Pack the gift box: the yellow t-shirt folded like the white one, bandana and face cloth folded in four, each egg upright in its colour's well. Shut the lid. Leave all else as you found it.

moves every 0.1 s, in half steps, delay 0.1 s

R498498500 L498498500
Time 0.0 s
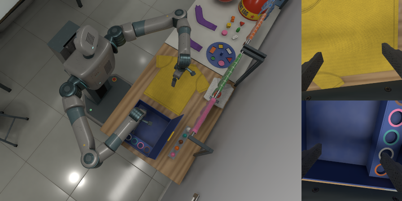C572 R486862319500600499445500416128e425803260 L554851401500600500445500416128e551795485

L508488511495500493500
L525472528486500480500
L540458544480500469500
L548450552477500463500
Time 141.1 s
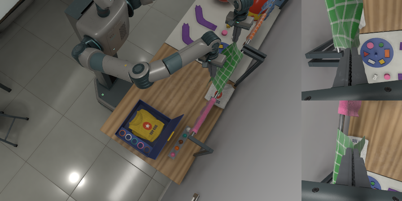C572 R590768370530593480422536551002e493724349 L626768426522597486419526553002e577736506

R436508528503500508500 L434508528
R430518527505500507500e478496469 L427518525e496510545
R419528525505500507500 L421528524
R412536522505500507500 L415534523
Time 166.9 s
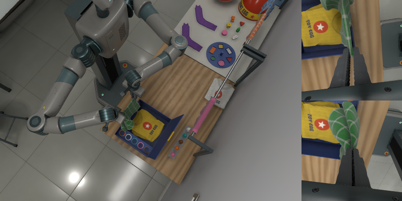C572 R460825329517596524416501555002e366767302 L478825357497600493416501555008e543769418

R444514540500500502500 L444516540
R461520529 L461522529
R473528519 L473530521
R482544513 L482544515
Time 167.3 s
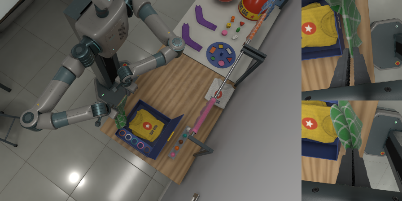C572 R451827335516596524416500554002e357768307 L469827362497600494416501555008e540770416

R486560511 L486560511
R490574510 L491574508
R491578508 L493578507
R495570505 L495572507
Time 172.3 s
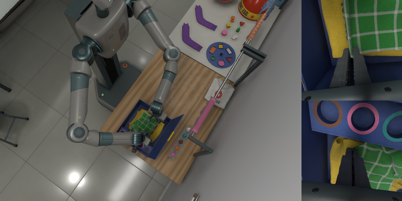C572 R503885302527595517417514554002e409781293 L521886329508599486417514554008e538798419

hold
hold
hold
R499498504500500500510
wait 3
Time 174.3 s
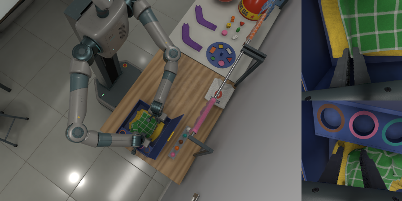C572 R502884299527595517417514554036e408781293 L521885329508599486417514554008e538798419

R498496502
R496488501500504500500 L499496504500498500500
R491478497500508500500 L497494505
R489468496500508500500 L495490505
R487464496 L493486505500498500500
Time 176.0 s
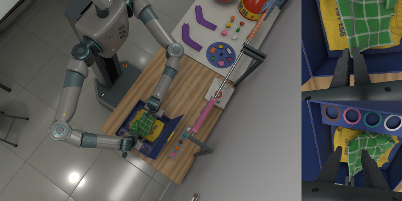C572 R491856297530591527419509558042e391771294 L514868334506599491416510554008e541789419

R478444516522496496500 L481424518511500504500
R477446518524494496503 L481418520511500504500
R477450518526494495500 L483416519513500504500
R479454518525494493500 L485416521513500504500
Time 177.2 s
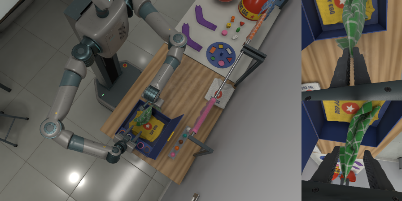C572 R485835307541567562416500555052e380772297 L512825348508599511416500555008e542762417

R520482545525500483500 L534432567517500491500e504408520
R524484544525500483504 L534442567517500491500e504418524
R529486550523500484500 L542448574516500489500e505416530
R534488555523500484500 L547452579518498489500e506424531
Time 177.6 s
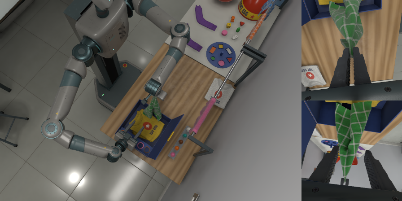C572 R488833314547552571416500555056e380774297 L518814358514597520416500555008e544747422

R537488560525500483500 L549456583520500488500e502424532
R537490560525500483503 L547462581520500488500e501436530
R535492557524500486500 L541472570516500489500e496442525
R532492555522500486500 L535480561515498491500e494450521
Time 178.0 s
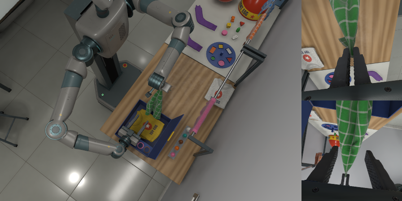C572 R495831324551536578416500555059e383777296 L526807372520593531417500555008e546733428

R532492553520502486500 L530488552513498492500e495464517
R532492553520502486500 L529490548511500494500e501478514
R532494551518500489500 L524492544509500494500e502486512
R532494551518500489500e534524496 L524494540509500494500e500484510
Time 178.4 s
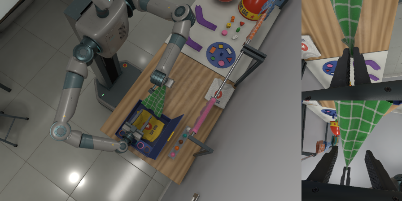C572 R500830333554522581416500555059e387781296 L531805380524589537416500555008e546726432

R532494551518500489500 L519496535507500495500
R527494550516500489500 L515496530507500495500
R519496535511500492500
hold
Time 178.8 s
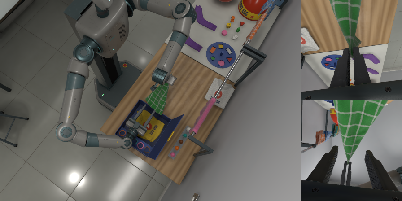C572 R506830341554510583416500555059e392786296 L535804386527587541416500555008e546723435

L501498506
hold
hold
hold
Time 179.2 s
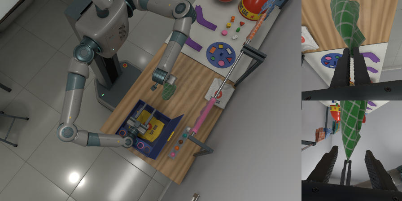C572 R507829342555509583416500555059e393787296 L535804386528587542416500555008e546723435

hold
hold
L497498505
hold
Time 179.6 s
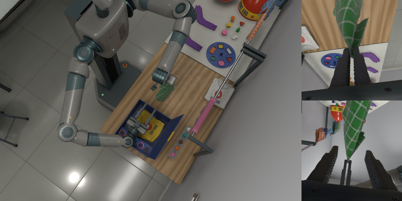C572 R507829342555509583416500555059e393787296 L535804386527587542416500555008e546723435

hold
hold
hold
hold
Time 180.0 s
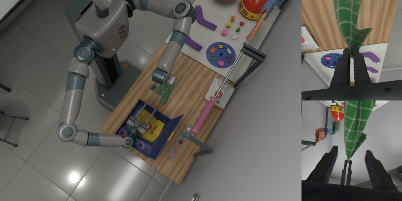C572 R507829342555509583416500555059e393787296 L535804386528587542416500555008e546723435

hold
hold
hold
hold
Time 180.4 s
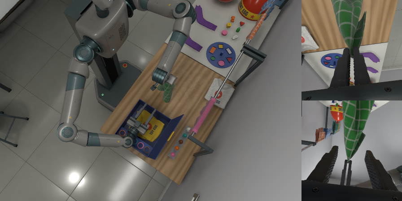C572 R507829342555509583416500555059e393787296 L535804386527587542416500555008e546723435

hold
hold
hold
hold
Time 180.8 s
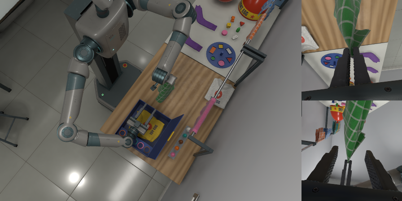C572 R507829342555509583416500555059e393787296 L535804386527587542416500555008e546723435

hold
hold
hold
hold
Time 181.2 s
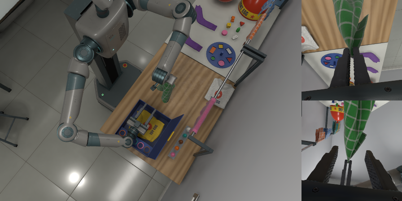C572 R507829342555509583416500555059e393787296 L535804386527587542416500555008e546723435

hold
hold
hold
hold
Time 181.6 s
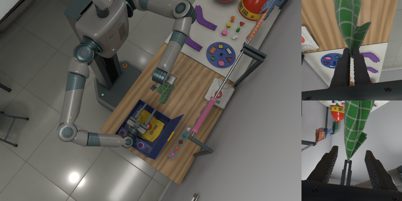C572 R507829342555509583416500555059e393787296 L535804386527587542416500555008e546723435

hold
hold
hold
hold
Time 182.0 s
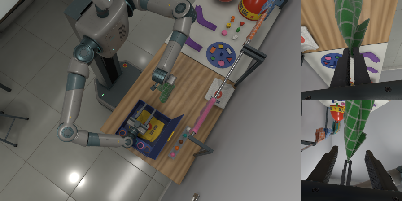C572 R507829342555509583416500555059e393787296 L535804386527587542416500555008e546723435

hold
hold
hold
hold
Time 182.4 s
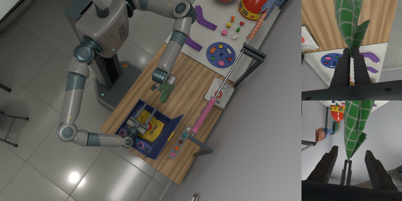C572 R507829342555509583416500555059e393787296 L535804386527587542416500555008e546723435

hold
hold
hold
hold
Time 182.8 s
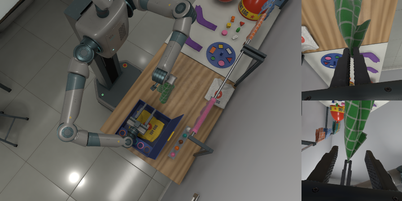C572 R507829342555509583416500555059e393787296 L535804386527587542416500555008e546723435

hold
hold
hold
hold
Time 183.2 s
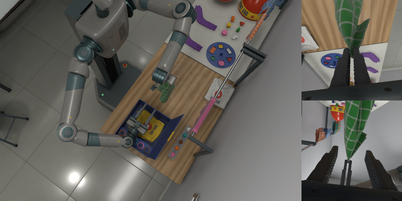C572 R507829342555509583416500555059e393787296 L535804386527587542416500555008e546723435

hold
hold
hold
hold
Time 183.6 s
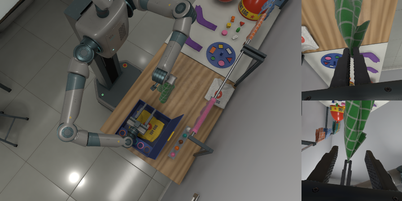C572 R507829342555509583416500555059e393787296 L535804386527587542416500555008e546723435

hold
hold
hold
hold
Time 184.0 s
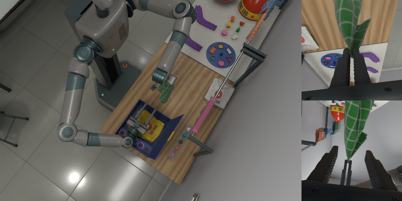C572 R507829342555509583416500555059e393787296 L535804386527587542416500555008e546723435

hold
hold
hold
hold
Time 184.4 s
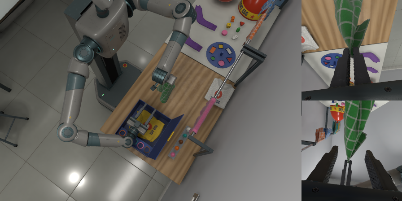C572 R507829342555509583416500555059e393787296 L535804386527587542416500555008e546723435

hold
hold
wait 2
R499498506 L499498504500496500500
R502496510498500502500 L499498504500492500500
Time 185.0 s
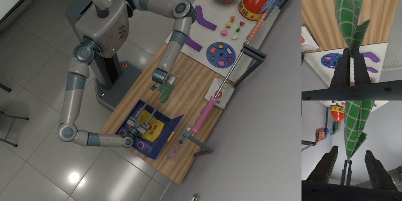C572 R507829342555509583416500555059e393787296 L535804386527587542416500555008e546723435

R502496514496500503500 L499498504500488500500
R505496515 L499498504500484500500
R503496516496500503500 L499498504498482500500
R503496516496500503500 L497498507498480500500
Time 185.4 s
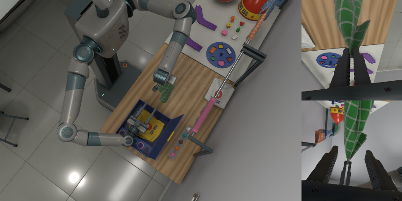C572 R507829344554511583416500555059e393787295 L535804386524586544412500548008e546723435

R503496516494500503500 L497498507500478500500
R503498518494500503500 L497498507500476500500
R505498517494500503500 L499498506500474500500e499506494
R505498517494500503500 L497500507500472500500
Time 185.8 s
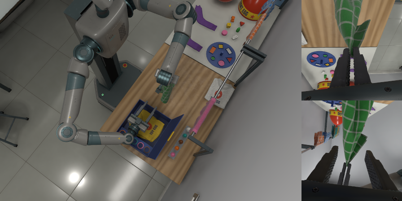C572 R508829346554514583416500555059e393786295 L535804387518587547407500536008e547724435

R505496517492500503500 L497498509500470500500
R505496519492500503500 L497498509500468500500
R504496522493500505500 L497498509500464500500
R506498521493500505500 L497498507500460500500
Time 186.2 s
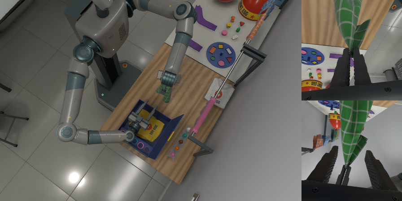C572 R509829349554518582416500555059e393784295 L534804388510587549402500519008e548725435

R506496521493500505500 L495500507500458500500e507508503
R506498521493500505500 L496498509500456500500
R506496521492500503500 L497498509500454500500
R506496523492500503500 L497498509498454500500
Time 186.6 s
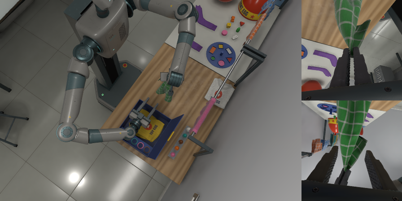C572 R510829352553523581416500555059e394783295 L534804388497586550400500494009e549726437

R506496521492500503500 L497498509498454500500
R506496521493500505500 L496498509500456500500
R506498521493500505500 L496498509500456500500e513502516
R506498521493500505500 L495498507500456500500e513500518
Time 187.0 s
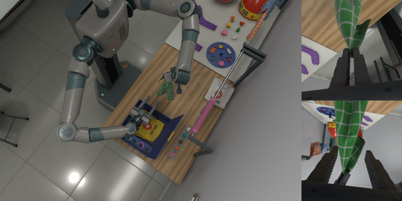C572 R511828355553528580416500555059e395781294 L534804389484587547405500467009e553726440

R506498521493500505500 L497498507500460500500
R506496521493500505500 L497498507500464500500
R505496519492500503500 L497498509500468500500
R505496519492500503500 L497498507498470500500
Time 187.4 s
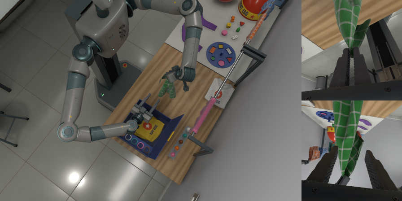C572 R512828358552533579416500555059e397779294 L533804390473587542416501446009e555726444

R505498517494500503500e518484497 L497498507498472500500
R503498518494500503500e518482497 L497498507498472500500
R505498515494500503500e516486497 L497498507500476500500
R505498515 L497498505500478500500
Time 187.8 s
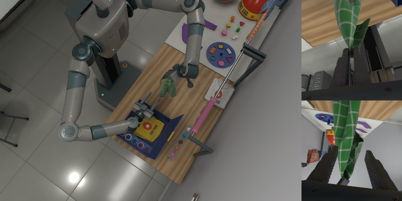C572 R513828361551536578417500555059e399777294 L533804391467587537426500433009e558725449

R505498515496500503500 L497498505500480500500e517516513
R502498514496500503500 L497498505500482500500
R502496514496500503500 L497498505500484502500
R502498514496500503500 L499500506500488502500
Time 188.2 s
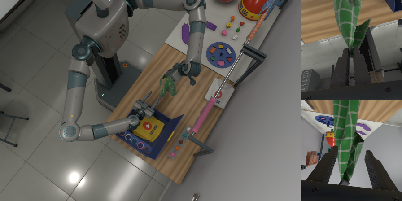C572 R514828363551539577417500555059e401775293 L532804391463587533435500424009e560726452

L499498504500492500500
R501498506 L499498504
hold
hold
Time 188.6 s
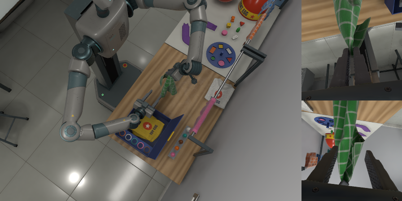C572 R515828364550540576417500555059e402774293 L532804391461587531438500421009e561726454

hold
hold
hold
hold
